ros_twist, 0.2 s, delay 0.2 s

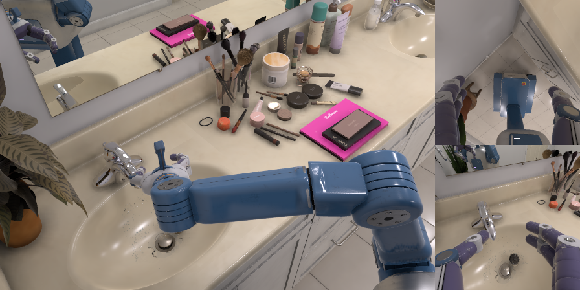R 620 -332 1006, 33 -79 -52, -92 -39 0, 58, tips 0 -38 145, 12 37 146, -12 37 147. L 532 108 964, 0 0 -100, 0 -100 0, 126, tips 0 75 145, 12 -74 147, -12 -74 147. Camera 441 197 1617, 6 -70 -71, -100 -7 -1

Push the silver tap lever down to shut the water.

right_twist: {linear: {x: 0.000, y: 0.000, z: 0.000}, angular: {x: 0.00, y: 0.00, z: 0.00}}
right_gripper: {position: 0.058}
right_thumb: {thumb_x: 0.000, thumb_y: 0.000, thumb_z: 0.000}
right_index: {index_x: 0.000, index_y: 0.000, index_z: 0.000}
right_middle: {middle_x: 0.000, middle_y: 0.000, middle_z: 0.000}
left_twist: {linear: {x: 0.000, y: 0.000, z: 0.000}, angular: {x: 0.00, y: 0.00, z: 0.00}}
left_gripper: {position: 0.126}
left_thumb: {thumb_x: 0.000, thumb_y: 0.000, thumb_z: 0.000}
left_index: {index_x: 0.000, index_y: 0.000, index_z: 0.000}
left_middle: {middle_x: 0.000, middle_y: 0.000, middle_z: 0.000}
